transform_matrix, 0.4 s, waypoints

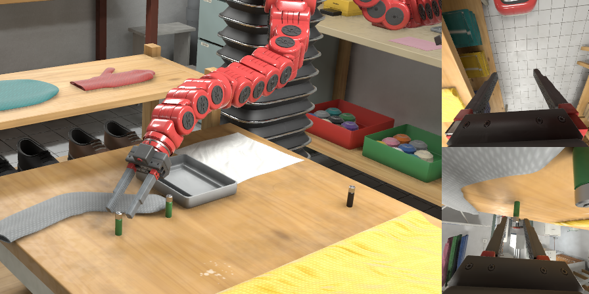R 422 -911 913, 32 -76 -56, 92 39 0, 35. L 593 -44 1027, 0 0 -100, 0 100 0, 80. Camera 1511 -1632 1581, -69 62 -38, 64 76 6
right matrix: -0.218 0.921 0.324 0.422 0.516 0.391 -0.762 -0.911 -0.828 0.001 -0.560 0.913; gripper: 0.035
left matrix: -1.000 0.001 -0.001 0.593 0.001 1.000 0.001 -0.044 0.001 0.001 -1.000 1.027; gripper: 0.080

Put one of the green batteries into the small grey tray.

right matrix: -0.221 0.921 0.321 0.424 0.517 0.390 -0.762 -0.916 -0.827 -0.002 -0.562 0.903
left matrix: -1.000 0.001 -0.001 0.593 0.001 1.000 0.000 -0.044 0.001 0.000 -1.000 1.027
